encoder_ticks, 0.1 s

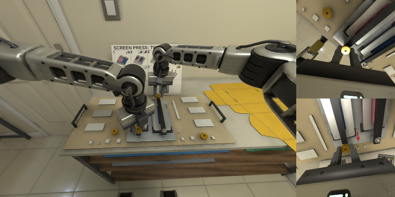R joints 97 17 -100 71 -81 84 52, 525 -70 901, 0 0 -100, -2 100 0, 25. L joints 103 21 -101 118 -82 79 -53, 326 28 901, 0 0 -100, 54 -84 0, 25. Torso joints 351. Base. Camera 124 -3 1232, 75 -2 -66, -3 -100 0
3148,2239,909,2860,1125,3007,2641,25,3217,2292,895,3387,1111,2943,1449,25,351,0,0,2048

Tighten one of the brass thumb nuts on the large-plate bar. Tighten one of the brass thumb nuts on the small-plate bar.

3157,2239,897,2861,1135,3000,2988,21,3204,2295,913,3391,1100,2959,1108,21,350,0,0,2048
